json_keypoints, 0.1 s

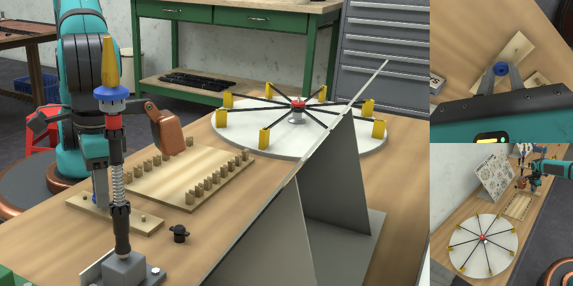R 746 -303 26, 0 0 -100, -93 36 1, 27. Camera 1351 -613 403, -67 63 -39, 68 73 2
{"arm": {"points": [746.3, -303.3, 146.1, 767.8, -311.5, 26.0, 723.6, -294.5, 26.2]}}

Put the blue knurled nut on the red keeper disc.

{"arm": {"points": [745.1, -288.0, 196.3, 764.4, -295.3, 76.3, 725.5, -280.7, 76.3]}}
